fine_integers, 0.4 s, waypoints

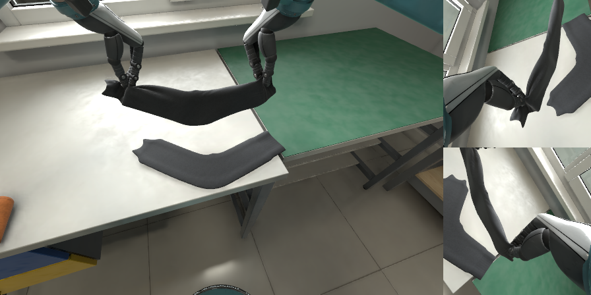R 587 -88 968, -21 -18 -96, 81 51 -27, 0, tips 14 34 125, 18 50 125, 5 48 126. L 578 205 968, -20 20 -96, -83 49 27, 0, tips 14 -40 125, 21 -52 126, 4 -51 125. Base. Head 0 52. Camera 217 0 1193, 62 0 -79, 0 -100 0
58710,-8800,96797,-14478,-26445,3939,0,1424,3431,12504,1795,4982,12527,475,4811,12580,57844,20524,96777,14875,-26483,-4248,0,1406,-3991,12495,2110,-5166,12596,373,-5065,12516,0,0,0,20,9070

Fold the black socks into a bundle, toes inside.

49888,-11132,96670,-13667,-26140,5028,0,1680,5551,11731,1906,3619,11928,493,4112,12210,48352,18905,96660,14489,-25753,-5012,0,1674,-6011,11727,1968,-3781,12010,402,-4498,12266,1,-3,-1,25,9070
